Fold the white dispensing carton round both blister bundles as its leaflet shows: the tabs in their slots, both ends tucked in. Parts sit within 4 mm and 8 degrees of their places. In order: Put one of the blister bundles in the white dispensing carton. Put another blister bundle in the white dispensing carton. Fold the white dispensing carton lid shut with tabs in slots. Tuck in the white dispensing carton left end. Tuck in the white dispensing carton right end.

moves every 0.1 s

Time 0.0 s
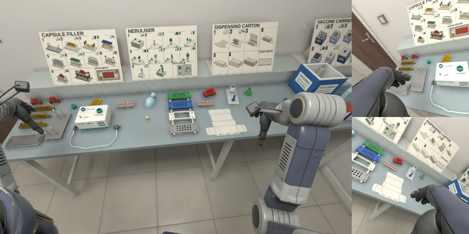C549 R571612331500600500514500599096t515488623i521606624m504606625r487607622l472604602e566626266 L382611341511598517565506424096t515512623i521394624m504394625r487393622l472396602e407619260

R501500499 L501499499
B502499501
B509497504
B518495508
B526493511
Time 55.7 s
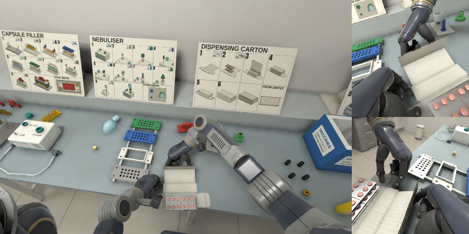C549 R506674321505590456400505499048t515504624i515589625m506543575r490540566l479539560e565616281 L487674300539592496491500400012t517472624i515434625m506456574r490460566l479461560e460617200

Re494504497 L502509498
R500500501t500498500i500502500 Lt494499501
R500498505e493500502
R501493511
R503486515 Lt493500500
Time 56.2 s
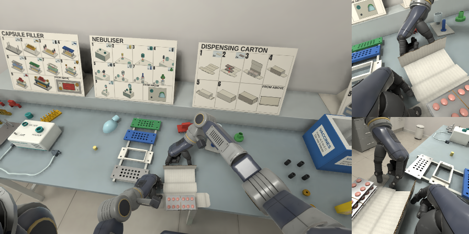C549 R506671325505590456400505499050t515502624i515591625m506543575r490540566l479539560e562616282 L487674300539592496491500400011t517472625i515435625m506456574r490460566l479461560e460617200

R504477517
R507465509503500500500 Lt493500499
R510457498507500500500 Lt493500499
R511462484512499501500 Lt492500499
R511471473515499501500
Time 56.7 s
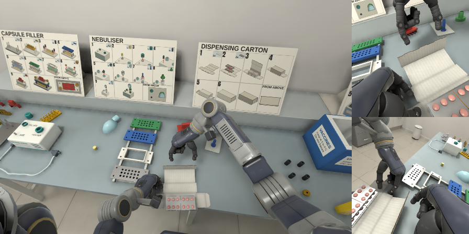C549 R510652324504595470400504499051t515502624i515591625m506543575r490540566l479539560e568617279 L487674300539592496491500400012t516473624i515435625m506456574r490460566l479461560e459617200

R510479465516500501500 Lt492499500i500499500
R508487457518499502500
R506494452519499502500 Lt491499500
R503501455517499501500
R500507461515499501500
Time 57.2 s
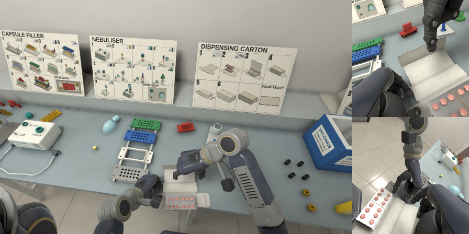C549 R514648302502600504400502500051t515502624i515591625m506543575r490540566l479539560e568632248 L487674300539592496491500400012t516471624i515434625m506456574r490460566l479461560e459617200

R498510466514499501500
R496513469514500501500e450498422
R495516470514500501500e452486422 Lt490501499i500501500
R496519470513499500500e466476426
R495525471510499500500e478470435
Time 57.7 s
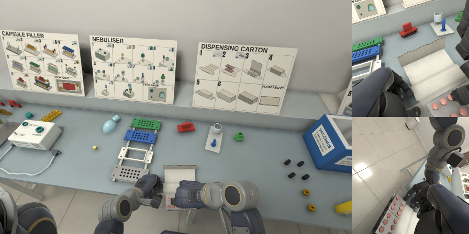C549 R512657286499595530400499500051t515502624i515591625m506543575r490540566l479539560e544629206 L487674300539592496491500400012t516471624i515434625m506456574r490460566l479461560e460617200

R492531472507500499500 Lt490501500
R490532480
R490529491
R493523500 Lt489502500
R496517504
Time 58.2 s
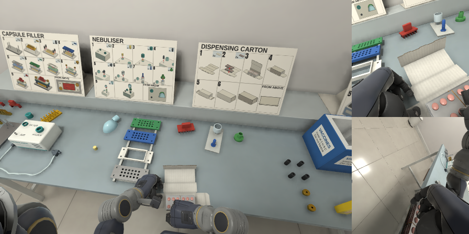C549 R507672279500594534400501500051t515502624i515591625m506543575r490540566l479539560e541620190 L487674300539592497491500400011t516471624i515434625m506456574r490460566l479461560e460617200

R498509506
R499503507 Lt489502500i501501500
R500501507
R500500507
R500500507e498504506 Lt488503500
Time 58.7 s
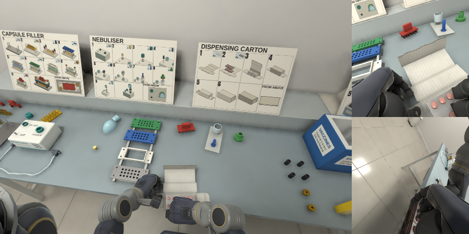C549 R507673282500594534400500500051t515502624i515591625m506543575r490540566l479539560e541622193 L487674300539592497491500400011t516471624i515434626m506456574r490460566l479461560e460617200

R500500507e498503505
R500500506
R500500505
Li500501500
R500501502
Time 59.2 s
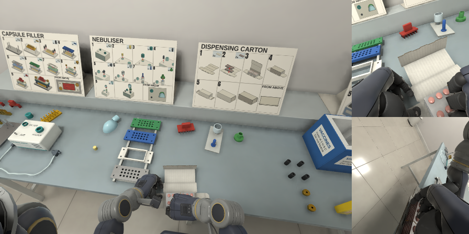C549 R507673284500594534400500500051t515502624i515591625m506543575r490540566l479539560e541623196 L487674300539592497491500400011t516471625i515435626m506456574r490460566l479461560e460617200

Lt487503499
hold
R499499499
R500499497 Lt487503499
R500500497 Lt487503499
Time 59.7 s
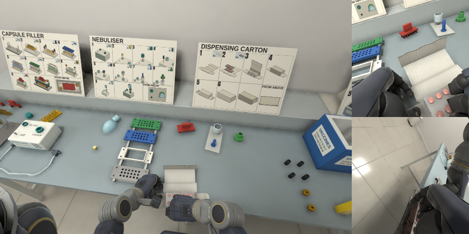C549 R507673283500594534400500500051t515502624i515591625m506543575r490540566l479539560e541623195 L487674300539592497491500400012t515472624i515435626m506456574r490460566l479461560e460617200

hold
Li500500499
hold
hold
hold
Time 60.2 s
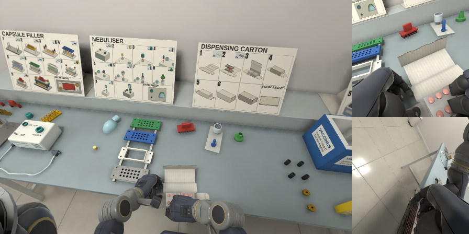C549 R507673283500594534400500500051t515502624i515591625m506543575r490540566l479539560e541623195 L487674300539592497491500400012t515472624i515434625m506456574r490460566l479461560e460617200

hold
R499500501
Lt487504500i501500501
R500500501
hold
Lt486504499
L500508498500499500500
